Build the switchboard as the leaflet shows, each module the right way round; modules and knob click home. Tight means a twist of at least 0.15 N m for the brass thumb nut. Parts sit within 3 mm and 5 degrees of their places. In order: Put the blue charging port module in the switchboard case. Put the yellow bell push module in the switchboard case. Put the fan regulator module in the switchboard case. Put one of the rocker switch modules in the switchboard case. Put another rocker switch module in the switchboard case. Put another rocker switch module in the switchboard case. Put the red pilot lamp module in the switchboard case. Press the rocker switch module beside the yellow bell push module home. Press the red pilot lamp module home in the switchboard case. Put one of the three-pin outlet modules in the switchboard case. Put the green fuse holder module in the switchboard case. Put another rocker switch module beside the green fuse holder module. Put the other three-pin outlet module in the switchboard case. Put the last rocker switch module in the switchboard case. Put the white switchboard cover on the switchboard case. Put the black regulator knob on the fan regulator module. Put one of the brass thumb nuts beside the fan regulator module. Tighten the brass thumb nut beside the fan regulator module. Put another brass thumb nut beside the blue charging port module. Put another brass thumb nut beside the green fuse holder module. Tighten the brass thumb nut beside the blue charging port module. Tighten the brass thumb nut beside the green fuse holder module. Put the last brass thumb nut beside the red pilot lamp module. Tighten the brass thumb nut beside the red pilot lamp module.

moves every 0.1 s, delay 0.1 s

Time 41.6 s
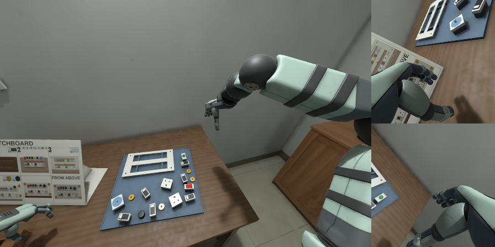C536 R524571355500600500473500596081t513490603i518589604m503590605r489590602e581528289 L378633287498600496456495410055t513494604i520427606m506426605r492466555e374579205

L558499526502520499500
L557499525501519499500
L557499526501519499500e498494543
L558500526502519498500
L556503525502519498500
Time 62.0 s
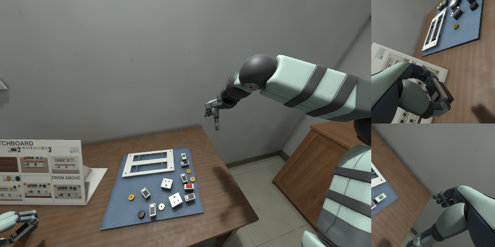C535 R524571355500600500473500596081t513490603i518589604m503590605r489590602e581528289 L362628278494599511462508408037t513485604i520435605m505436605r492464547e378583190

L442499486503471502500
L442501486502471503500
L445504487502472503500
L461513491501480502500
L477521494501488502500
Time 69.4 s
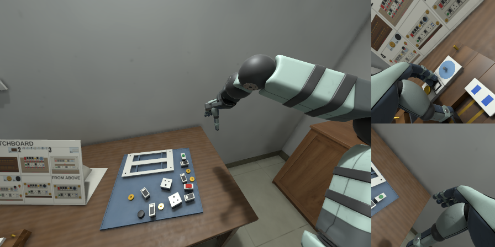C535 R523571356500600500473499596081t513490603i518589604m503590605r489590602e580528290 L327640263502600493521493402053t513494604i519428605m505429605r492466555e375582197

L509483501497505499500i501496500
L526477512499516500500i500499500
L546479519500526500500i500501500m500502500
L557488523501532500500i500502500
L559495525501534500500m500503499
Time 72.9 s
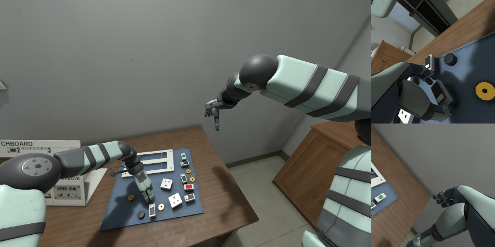C536 R524571355500600500473500596081t513490603i518589604m503590605r489590602e581528288 L451650318500600500430500571055t513494604i520426605m505427605r492466555e420559284

hold
Lt500498500i500501500m500502500
Lt500495500i500505500m500505500
Lt500491500i500508500m500508500
Lt500489500i500511500m500510500
Lt500498500i500501500m500501500
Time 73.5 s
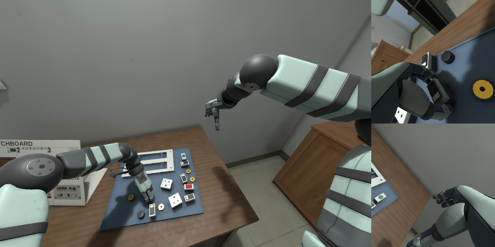C536 R524571355500600500473500596081t513490603i518589604m503590605r489590602e581528288 L451650318500600500430500571044t513489605i520432605m505432605r492466555e419559284

Lt500494500i499502500m500502500r500500499
Lt501488498i499503499m500504499r500500497
Lt501486498i499506499m500506499
Lt501485497i500508499m500508498
Li500509499m500509498r500500498
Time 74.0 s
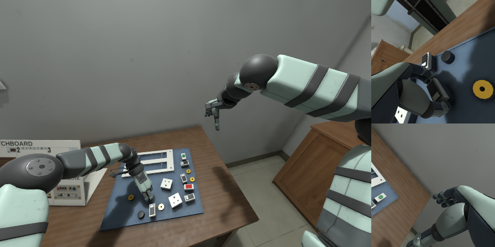C536 R524571355500600500473500596081t513490603i518589604m503590605r489590602e581528288 L451650318500600500430500571040t513486604i520433605m505433605r492466553e419559284

Lr500500498
Li499508499r500500498
Lm500507499r500500498
hold
Lr500500498
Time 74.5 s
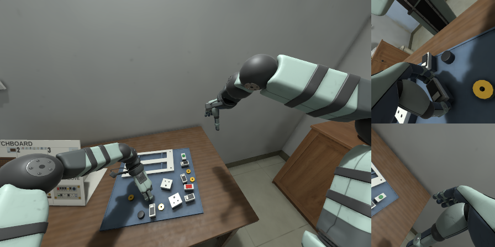C536 R524571355500600500473500596081t513490603i518589604m503590605r489590602e581528288 L451650318500600500430500571039t513486604i520434605m505435605r492466550e419559284

hold
hold
L499500498r500499499
L498500498
hold
hold
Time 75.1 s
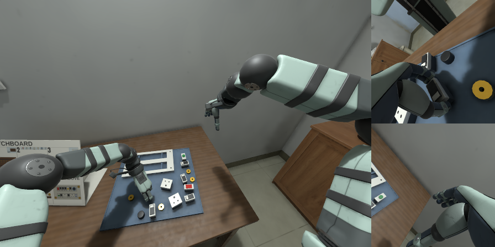C536 R524571355500600500473500596081t513490603i518589604m503590605r489590602e581528288 L451650318500600500430500571039t513486604i520434605m505435605r492466548e419559284

Lr500499499
hold
L500490498
L500473498
L494457495500495500500
L484448487500488500500
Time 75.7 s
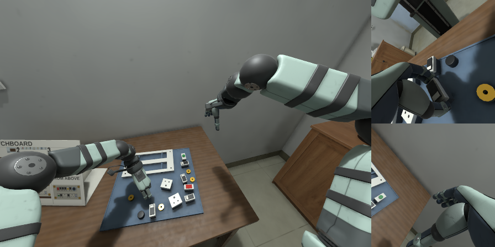C536 R524571355500600500473500596081t513490603i518589604m503590605r489590602e581528288 L450641318500600500428500569039t513486604i520434605m505435605r492464547e417553281

L470454477500477499500
L456471467501466498500
L447487460501459497500
L445494459501457497500
L446496459501457498500e446527410
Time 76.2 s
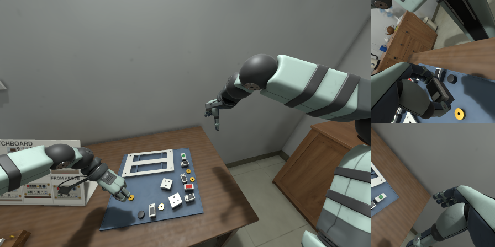C536 R524571355500600500473500596081t513490603i518589604m503590605r489590602e582528289 L428627302502600503401501516039t513486604i520434605m505435605r492464547e385549247

L449497460501459499500
L451497462502460499500
L454498466502463499500
L458500470501467499500
L464502475500473499500e505565463
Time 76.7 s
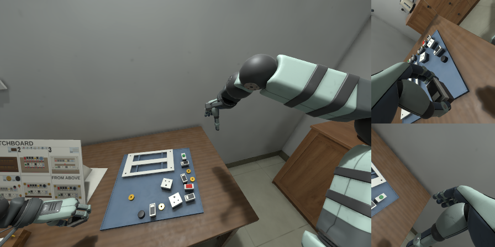C535 R524571355500600500473499596081t513490603i518589604m503590605r489590602e581528290 L403626284501600508414504449039t513486604i520434605m505435605r492465547e373579206

L470502480500479500500e508539474
L472501484500482501500e508522479
L471499486501482501500e508518482
L460500485501479501500e509512480
L446501484501475501500e509502477
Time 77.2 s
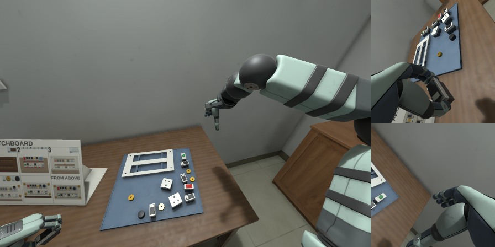C536 R524571355500600500473500596081t513490603i518589604m503590605r489590602e581528289 L386627275498600509439506421039t513486604i520434605m505435605r492464547e378594193

L437501486501474501500e507491479
L435501490501476502500e503485487
L434500493501477502500e499482495
L434500494501478502500e497485502
L434500494502478502500
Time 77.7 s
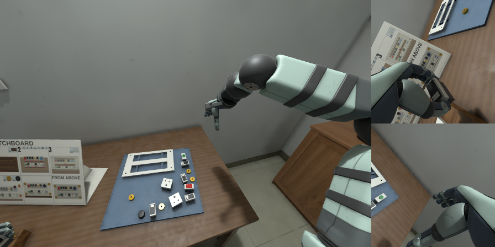C535 R524571355500600500473500596081t513490603i518589604m503590605r489590602e581528289 L352628270493599509478507403039t513486604i520434605m505435605r492464547e380588188

L434501494502478503500
L435502495501478502500
L438505495501479502500
L452513496500483502500
L469519498500489502500
